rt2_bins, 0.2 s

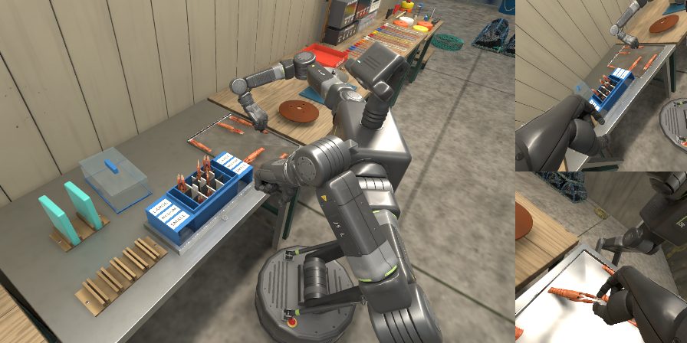R 342 -384 938, -3 -8 -100, -89 45 -1, 2, tips 15 35 124, 16 59 125, 6 44 69, -10 41 61, -21 40 55. L 261 301 1236, 0 0 -100, -65 76 0, 9, tips 15 -30 124, 16 -65 126, 6 -43 74, -10 -40 66, -21 -40 59. Base. Camera 300 783 1753, 2 -73 -68, -99 -9 7

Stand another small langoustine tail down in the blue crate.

0 126 124 139 153 116 127 255 128 128 128 128 128 128 128 128 128 128 128 128 128 128 128 128 128 128 128 128 128 230 128 128 128 128 128 128 128 128 128 128 128 128 128 128 128 128 128 128
